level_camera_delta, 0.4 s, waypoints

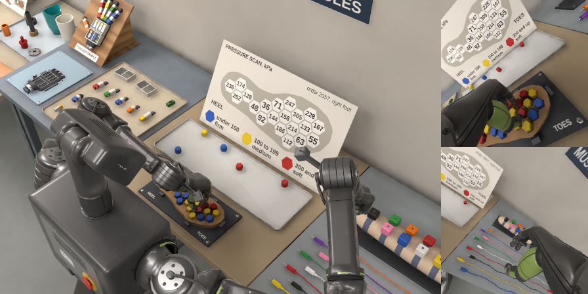R 229 1013 768, -15 98 -11, 70 18 69, 38, tips 15 21 124, 24 73 125, 6 73 125, -10 40 66, -21 39 59. L -116 1327 1062, -3 100 -4, -69 -5 -73, 12, tips 15 -26 124, 16 -61 124, 6 -44 74, -10 -40 66, -22 -39 60. Base. Camera 1373, -3 71 70, 100 4 0

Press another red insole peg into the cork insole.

R500500500500500500499t500500500i500501500m500500500r500500500l500500500 L497500498499500502528t500518500i499463501m500500500l501500500 B500500500
